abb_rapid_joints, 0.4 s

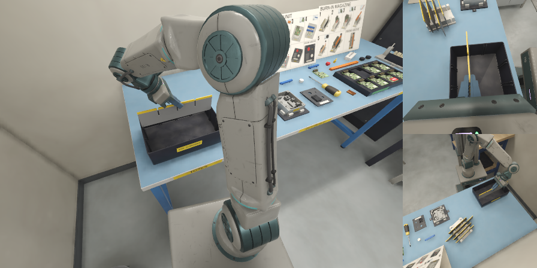R joints -5 18 32 103 139 -83 130, 480 116 147, 10 -57 -81, -98 -18 0, 3. Torso joints 418. Camera -2 134 563, 61 -13 -78, -21 -98 0
MoveAbsJ [-5.1,18.2,32.5,102.7,138.9,-83.4,130.3], vmax, fine, tool0;
g_MoveTo 2.5;
Set_torso [417.7];

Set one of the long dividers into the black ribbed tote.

MoveAbsJ [-5.4,21.3,33.6,105.4,135.9,-81.6,135.5], vmax, fine, tool0;
g_MoveTo 0.0;
